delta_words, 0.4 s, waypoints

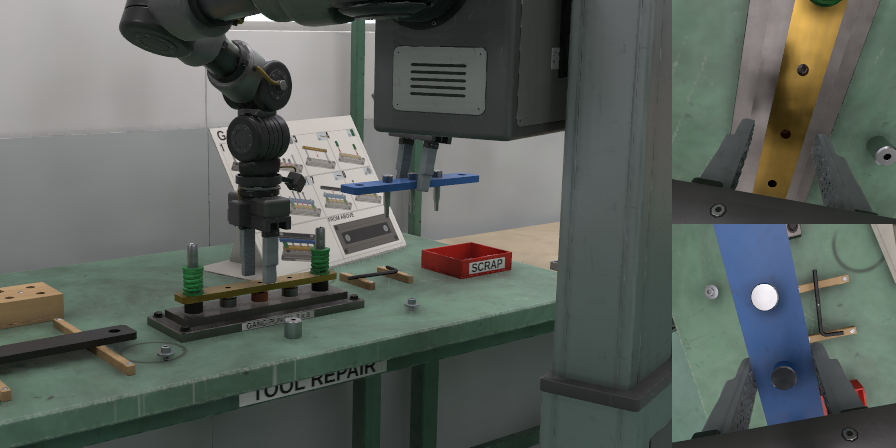R 133 247 1675, -14 98 -11, -60 0 80, 46. L -116 361 1492, 0 100 0, 59 0 -81, 51. Base. Camera 1293, 0 19 98, 100 -1 0

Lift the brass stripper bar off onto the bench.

R up 5 near 1 tipaway 0 close 10 L down 14 near 1 tipaway 0 close 40 B500500500
